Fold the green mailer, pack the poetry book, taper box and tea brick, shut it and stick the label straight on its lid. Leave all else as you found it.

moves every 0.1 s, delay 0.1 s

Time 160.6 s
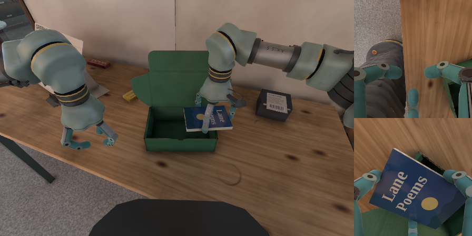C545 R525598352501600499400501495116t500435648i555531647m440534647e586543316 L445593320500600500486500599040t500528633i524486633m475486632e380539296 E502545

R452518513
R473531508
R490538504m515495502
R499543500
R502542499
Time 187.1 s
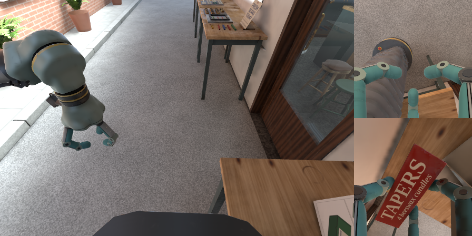C545 R686605292511599506401511499058t500458647i529518645m471518646e645548226 L445593321500600500486500599040t500528633i524486633m475486632e379539296 E502545

R466453536502486494500
R460457535502484494500
R453466534501482496500
R446476532500481497500e497504528
R441488530498480500500i498490499m500491499e498502528 Le501499500
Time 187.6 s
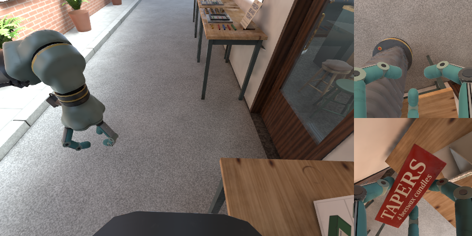C545 R671585308518598512404520479058t500458647i529518645m471518646e645550236 L445593321500600500486500599040t500528633i524486633m475486632e379539296 E502545

R438496527497480501500
R436502525496479502500
R436504524496479502500
R436504524497480503500
R436504524497480503500
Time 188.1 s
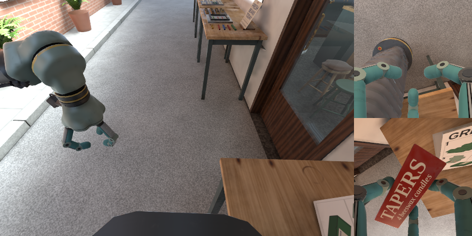C545 R645584320514598513415518450058t500457647i529518646m470518646e644551247 L445593321500600500486500599040t500528633i524486633m475486632e379539296 E502545

R435503522497480503500
R434504518496480503500
R433503512496480502500e487498537 Le501501501
R432504506496480502500e486495534
R432503498496481502500
